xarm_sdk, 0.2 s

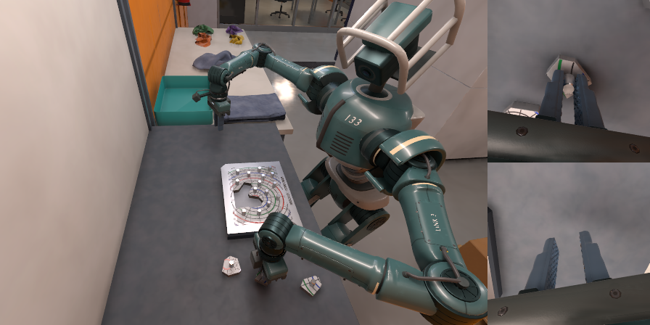R 442 -289 125, 1 1 -100, 25 -97 -1, 26. L 428 291 31, 0 0 -100, -2 100 0, 13. Base. Camera 598 539 693, -23 -70 -68, -96 26 6
right.set_servo_cartesian([441.8, -289.4, 125.0, -179.6, -0.7, 14.3])
right.set_gripper_position(199)
left.set_servo_cartesian([428.0, 290.5, 31.4, 180.0, -0.1, -178.7])
left.set_gripper_position(102)
base.move(0.0, 0.0, 0.0)

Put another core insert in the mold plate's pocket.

left.set_servo_cartesian([428.0, 290.4, 33.5, 180.0, -0.1, -178.7])
left.set_gripper_position(0)
